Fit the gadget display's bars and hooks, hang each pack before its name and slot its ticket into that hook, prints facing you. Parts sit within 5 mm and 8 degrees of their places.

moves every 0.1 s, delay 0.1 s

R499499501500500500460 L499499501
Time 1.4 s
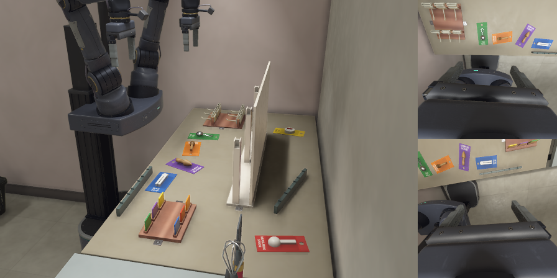C524 R425569571500600500472500404110e369519625 L476575665500600500473500404110e438519733

R499502501500501500460
R499506499501504500460
R500515497501508501500
R501524495502512502500
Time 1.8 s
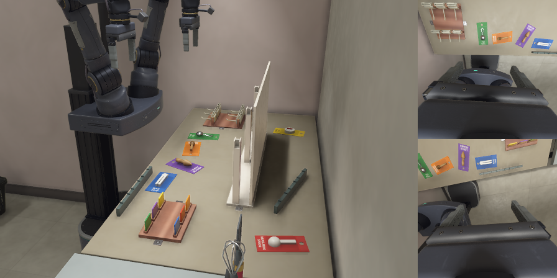C524 R424571570500600501468501405102e369519625 L476575665500600500473500404110e438519733

R502532493503516503460
R502536491504519503460
R502538490504520503470
R502538490504520502500
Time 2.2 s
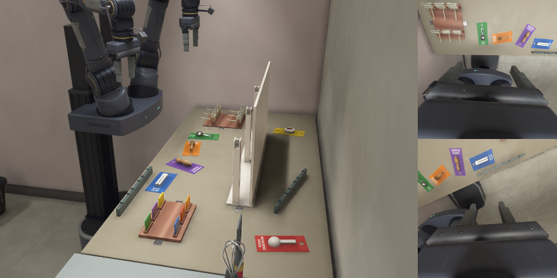C524 R426585567496600506447503415044e373520621 L476575665500600500473500404110e438519733

R502538491503519502500
R502538490503519502500
R502539490504519503500
R502538490504519503500
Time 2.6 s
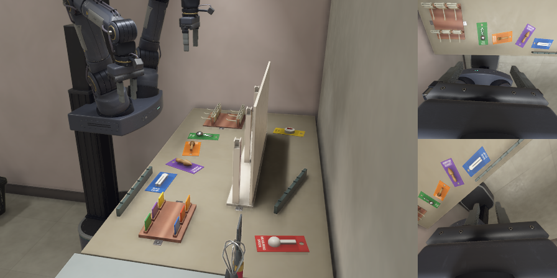C524 R427602562496599513425505434036e379521613 L476575665500600500473500404110e438519733

R502539489504520502500
R502539489503520502500
R502539489503519502500
R502539490504519502500
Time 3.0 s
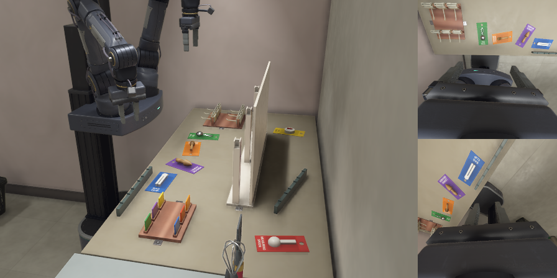C524 R428617558496598519411506455036e387525602 L476575665500600500473500404110e438519733

R502539489504519502500
R502541489504520502500
R502541489504519502500
R502540489504519502500
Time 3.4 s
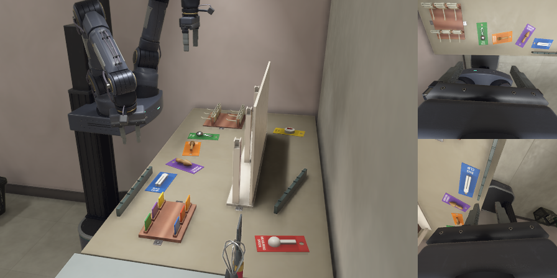C524 R429636552500596527401504485036e394533591 L476575665500600500473500404110e438519733

R502541488504519502500
R502542488504519502500
R501541490503516502500
R501540494502512501500
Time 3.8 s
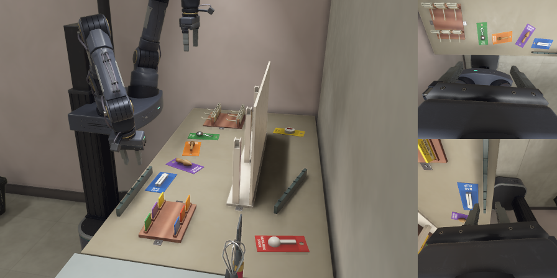C524 R430654547505594533401501513036e400544580 L476575665500600500473500404110e438519733

R501533497501507500500
R500524499
R500513501
R499504501499500500500
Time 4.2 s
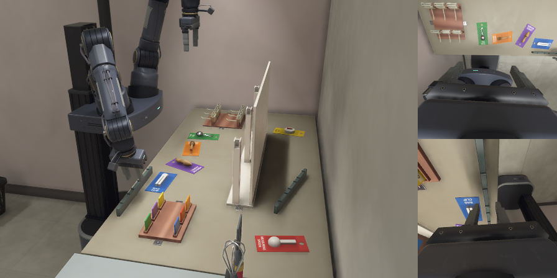C524 R431667545507594534402500521036e404553573 L476575665500600500473500404110e438519734

hold
hold
hold
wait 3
R500505501
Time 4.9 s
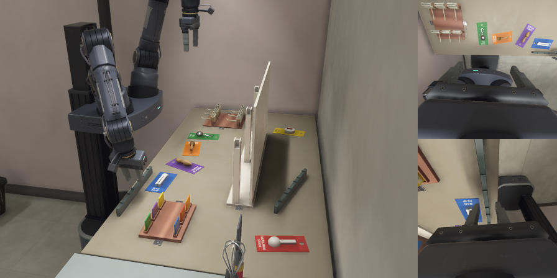C524 R431667545507594534402500522036e404554573 L476575665500600500473500404110e438519733

R501512502
R501516502
R501514501499500499464
R500508501
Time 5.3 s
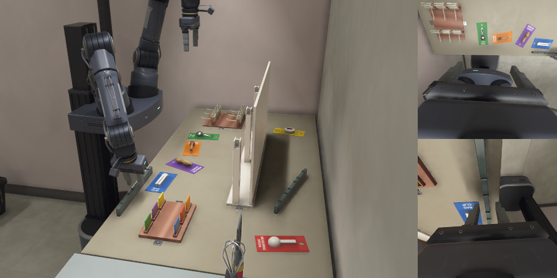C524 R431672545507594534402500521036e405556571 L476575665500600500473500404110e438519733

R499503501500500500500
hold
hold
hold
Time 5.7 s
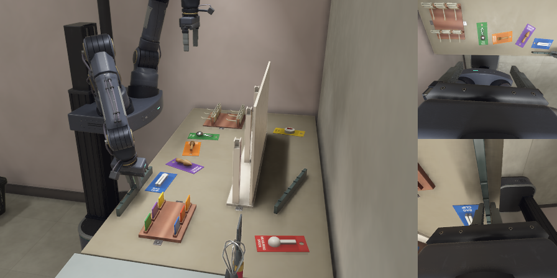C524 R431674545507594533402500522012e405558570 L476575665500600500473500404110e438519734

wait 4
R499498502
hold
hold
R500498501
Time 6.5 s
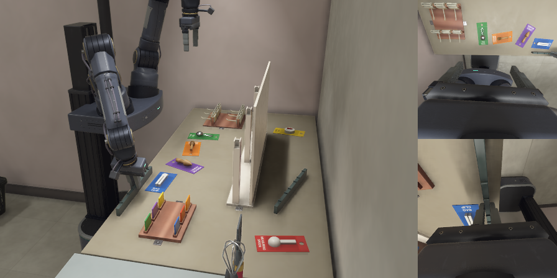C524 R431674546507594533402500521011e405558571 L476575665500600500473500404110e438519733

hold
R500497501
R499492501
R500485502
R502476504
R507469507
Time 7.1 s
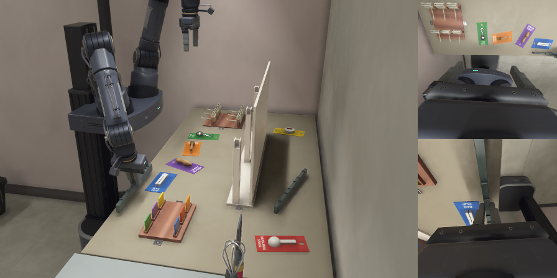C524 R431670546508594533402500521011e405556572 L476575665500600500473500404110e438519734

R517467516500500499500
R528468524
R534469531500499498500
R535469533
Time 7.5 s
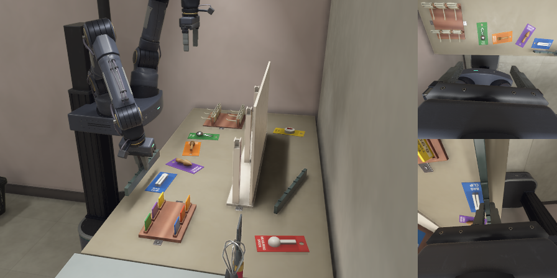C524 R440657553508594533402501521011e405547578 L476575665500600500473500404110e438519733

R536468534499500498500
R535469534
R535469535500500498500
R535470537
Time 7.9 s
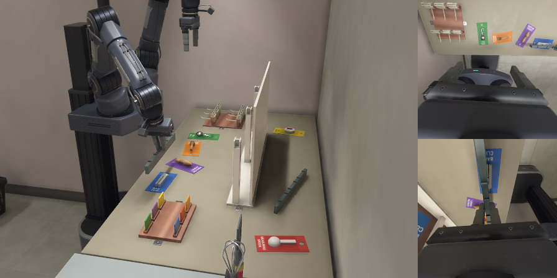C524 R455645567510594532402503521011e406538587 L476575665500600500473500404110e438519733

R535471536500500498500
R534472536500500498500
R535471537500500498500
R535472537500500498500
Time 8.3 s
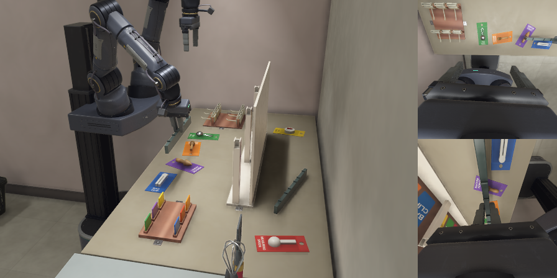C524 R470633581513594532402506521011e407533595 L476575665500600500473500404110e438519733

R536472538
R535474537500500498500
R535475537
R536476538499499498500
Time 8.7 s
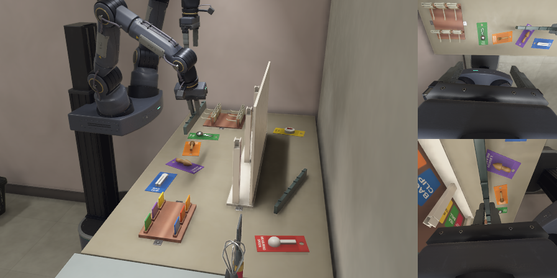C524 R485622597515594532403508521011e410530600 L476575665500600500473500404110e438519733

R537476538
R538476538500500498500e519503508
R538478538500500498500e522505509
R538479538500500498500e524506512
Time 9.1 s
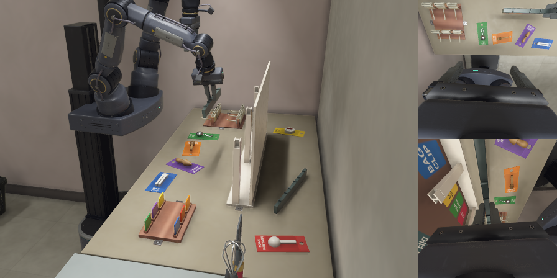C524 R499614610516594531403510520011e417531605 L476575665500600500473500404110e438519733

R539481539500500498500e528508515
R540483537500500498500e530510516
R541486537499500498500e533513517
R543488536499500497500e535516519 L499500501
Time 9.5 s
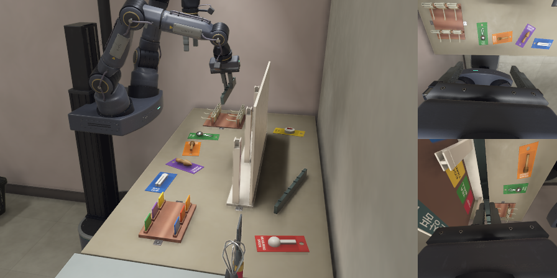C524 R518606627518593531403512520011e429534610 L476575665500600500473500404110e438519733

R543494533
R541500528500500497500
R533509518
R522515507
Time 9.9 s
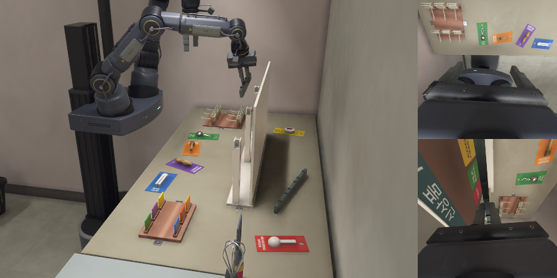C524 R535605640521593530403515520011e443542619 L476575665500600500473500404110e438519734

R513516500
R508512498
R503506499
hold
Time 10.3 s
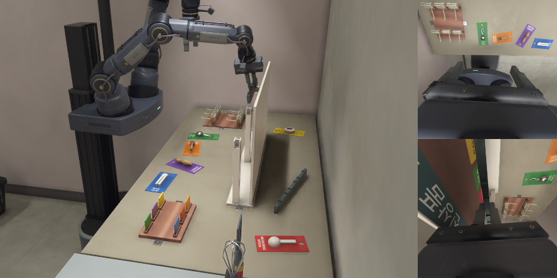C524 R541611641521593530403516520011e450548621 L476575665500600500473500404110e438519734

hold
hold
R499499500
hold
R499499499
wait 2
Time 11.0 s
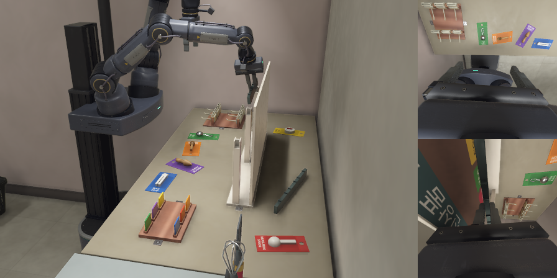C524 R541611640521593530403516520011e450548621 L476575665500600500473500404110e438519734

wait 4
R499500501
R499503501
R499505502
R499505501
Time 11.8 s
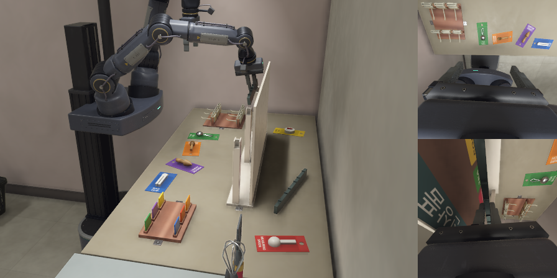C524 R541612640521593530403516520011e450549621 L476575665500600500473500404110e438519734

R499504501
R499504501
R499505501
R499505501
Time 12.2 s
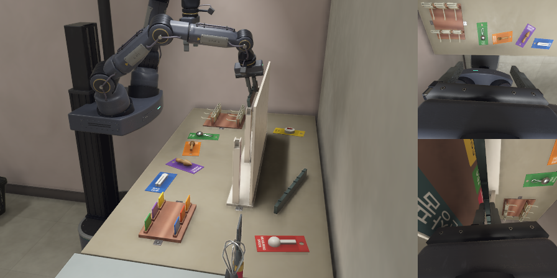C524 R541614641521593530403516520011e451549620 L476575665500600500473500404110e438519734

R499504500
R499502500
hold
hold
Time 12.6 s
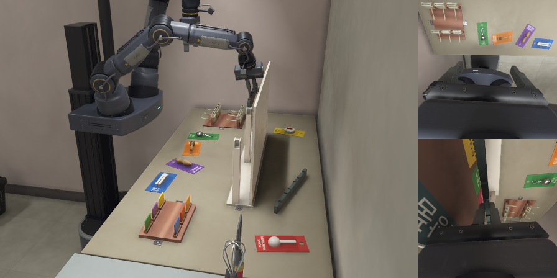C524 R541616640522593531403516520011e451550620 L476575665500600500473500404110e438519734

R499500501500500500509
R499502501
R500504501
R500507501
R500508500
R500508500500499500509
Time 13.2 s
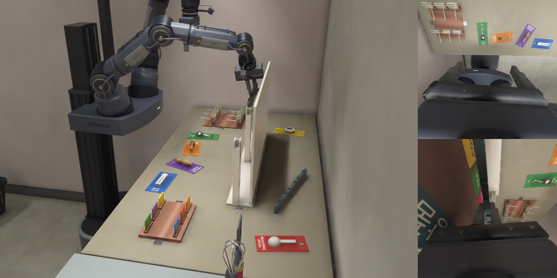C524 R542617641522593531403516521012e452550620 L476575665500600500473500404110e438519734

R500508500
R500506500
R499504500499500500509
hold
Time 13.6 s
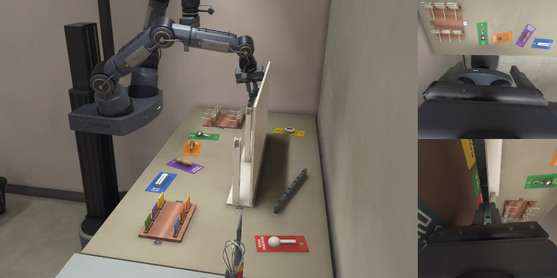C524 R542620640521593531403515520014e452552620 L476575665500600500473500404110e438519733

hold
hold
R499499501500500500510
hold
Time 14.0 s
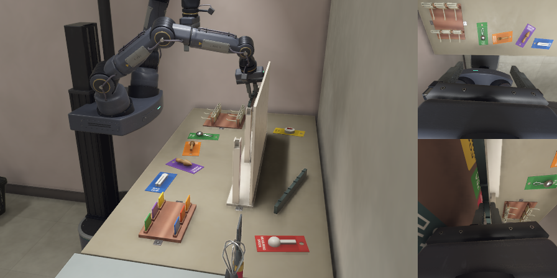C524 R542621640521593530403515520020e453552620 L476575665500600500473500404110e438519734

hold
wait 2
R498496500
R497490500
R495482501500499499500
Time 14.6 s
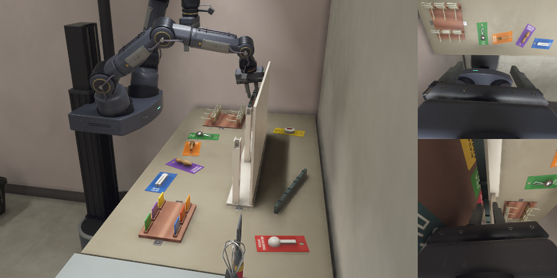C524 R542620640521593531403515520024e452551620 L476575665500600500473500404110e438519734

R493476501499497499500
R491475499498494499500
R491478496497489498500
R490482493496485497500
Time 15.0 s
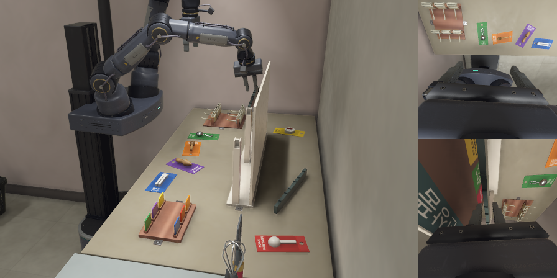C524 R540612640521593530403517516024e450548620 L476575665500600500473500404110e438519734

R488484491495483496500
R487483489495482496500
R486483488495481496500
R485483488495481496500
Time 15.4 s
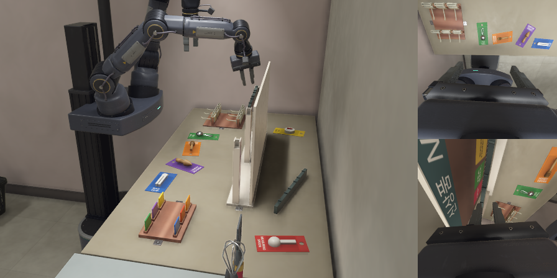C524 R535605637519594529403522491024e446545618 L476575665500600500473500404110e438519734

R484484487495482496500
R483483486495482496500
R483484486495481495500
R482484486495481495500
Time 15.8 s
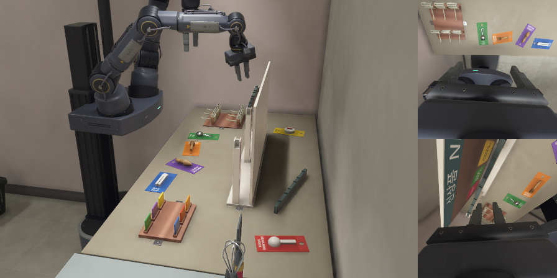C524 R529598631517595527410526465024e441541615 L476575665500600500473500404110e438519734

R482484485495481496500
R482483485495482496500
R482484486496482496500
R482484486496482496500
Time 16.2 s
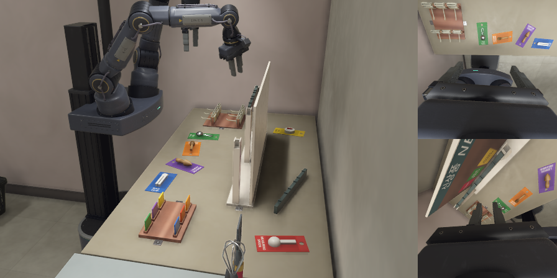C524 R522592625517596524425528440024e434537612 L476575665500600500473500404110e438519734

R484485488496484497500
R487488490496487497500
R491492494498491498500
R494495497499495499500
